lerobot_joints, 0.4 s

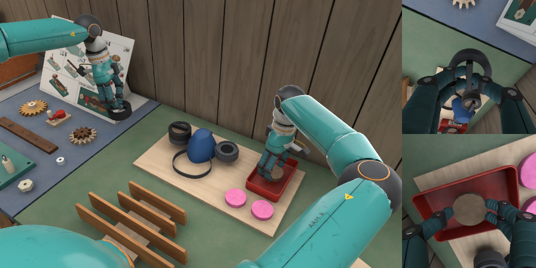R joints 105 61 -83 73 99 -84 -116, 600 -269 53, 0 -1 -100, -87 49 0, 49, tips 0 -33 145, 12 33 146, -12 33 146. L joints 127 60 -108 67 -54 76 32, 620 226 152, 5 -17 -98, 99 11 3, 3, tips 0 10 144, 12 -10 146, -12 -9 146. Torso joints 432. Base. Camera -50 -249 691, 73 23 -64, 31 -95 2
{"right_j1.pos": 104.5, "right_j2.pos": 61.4, "right_j3.pos": -82.7, "right_j4.pos": 73.4, "right_j5.pos": 98.7, "right_j6.pos": -84.1, "right_j7.pos": -116.4, "right_grip.pos": 39, "right_thumb_x.pos": 0.0, "right_thumb_y.pos": -33.3, "right_thumb_z.pos": 145.3, "right_index_x.pos": 11.5, "right_index_y.pos": 32.7, "right_index_z.pos": 146.5, "right_middle_x.pos": -11.5, "right_middle_y.pos": 33.1, "right_middle_z.pos": 146.4, "left_j1.pos": 127.2, "left_j2.pos": 59.7, "left_j3.pos": -107.8, "left_j4.pos": 66.8, "left_j5.pos": -53.7, "left_j6.pos": 76.1, "left_j7.pos": 31.9, "left_grip.pos": 2, "left_thumb_x.pos": 0.0, "left_thumb_y.pos": 10.5, "left_thumb_z.pos": 144.1, "left_index_x.pos": 11.5, "left_index_y.pos": -9.7, "left_index_z.pos": 145.8, "left_middle_x.pos": -11.5, "left_middle_y.pos": -9.1, "left_middle_z.pos": 145.9, "t1.pos": 431.6, "forward.pos": 0.0, "left.pos": 0.0, "turn_left.pos": 0.0}

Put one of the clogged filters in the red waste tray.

{"right_j1.pos": 102.9, "right_j2.pos": 61.1, "right_j3.pos": -82.8, "right_j4.pos": 73.9, "right_j5.pos": 97.5, "right_j6.pos": -82.2, "right_j7.pos": -116.0, "right_grip.pos": 40, "right_thumb_x.pos": 0.0, "right_thumb_y.pos": -35.0, "right_thumb_z.pos": 145.3, "right_index_x.pos": 11.5, "right_index_y.pos": 34.4, "right_index_z.pos": 146.5, "right_middle_x.pos": -11.5, "right_middle_y.pos": 34.8, "right_middle_z.pos": 146.5, "left_j1.pos": 127.2, "left_j2.pos": 59.7, "left_j3.pos": -107.8, "left_j4.pos": 66.8, "left_j5.pos": -53.7, "left_j6.pos": 76.2, "left_j7.pos": 31.9, "left_grip.pos": 0, "left_thumb_x.pos": 0.0, "left_thumb_y.pos": -26.1, "left_thumb_z.pos": 118.6, "left_index_x.pos": 11.5, "left_index_y.pos": 23.2, "left_index_z.pos": 124.8, "left_middle_x.pos": -11.5, "left_middle_y.pos": 23.8, "left_middle_z.pos": 124.4, "t1.pos": 431.7, "forward.pos": 0.1, "left.pos": -0.1, "turn_left.pos": 0.0}
